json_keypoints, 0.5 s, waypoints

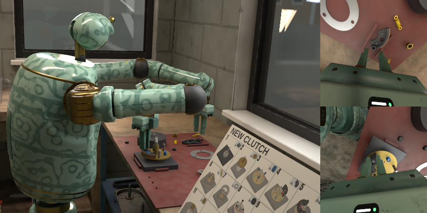R 336 -33 71, 0 0 -100, 77 63 0, 15. L 628 125 68, 0 0 -100, -35 94 0, 29. Base. Camera -57 -1375 571, 31 92 -24, 95 -30 5
{"right": {"points": [336.2, -33.4, 190.7, 322.6, -44.7, 70.7, 350.0, -22.2, 70.7]}, "left": {"points": [627.5, 124.7, 187.6, 618.8, 147.8, 67.6, 636.2, 101.7, 67.6]}, "base": [0.0, 0.0, 0.000]}

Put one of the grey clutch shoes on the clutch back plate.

{"right": {"points": [335.6, -33.6, 190.2, 316.4, -49.7, 70.2, 355.4, -17.7, 70.2]}, "left": {"points": [627.0, 123.5, 164.8, 618.4, 146.6, 44.8, 635.7, 100.5, 44.9]}, "base": [0.2, 0.2, 0.000]}
